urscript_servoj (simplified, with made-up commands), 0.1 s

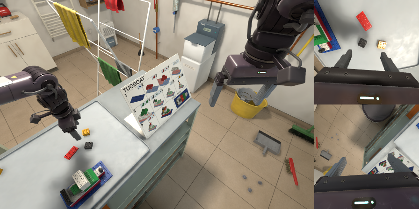R joints -14 141 40 121 -72 49 155, 386 -217 424, 0 0 -100, 0 100 0, 110. L joints 98 56 -115 90 -72 5 58, 495 341 138, -1 0 -100, 91 40 -1, 76. Torso joints 855. Base. Camera 133 -3 704, 66 -3 -75, -4 -100 0
right: servoj([-0.2395, 2.4613, 0.7063, 2.1144, -1.2493, 0.8581, 2.7030])
right: rq_move(0)
left: servoj([1.7114, 0.9814, -2.0128, 1.5778, -1.2505, 0.0829, 1.0072])
left: rq_move(79)
set_torso([0.855])
set_base([0.000, 0.000, 0.0000])

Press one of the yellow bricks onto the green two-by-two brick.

right: servoj([-0.2390, 2.4610, 0.7061, 2.1141, -1.2500, 0.8592, 2.7020])
left: servoj([1.6501, 0.8699, -2.0308, 1.3611, -1.1914, 0.1264, 0.8508])
set_base([0.000, 0.000, 0.0002])
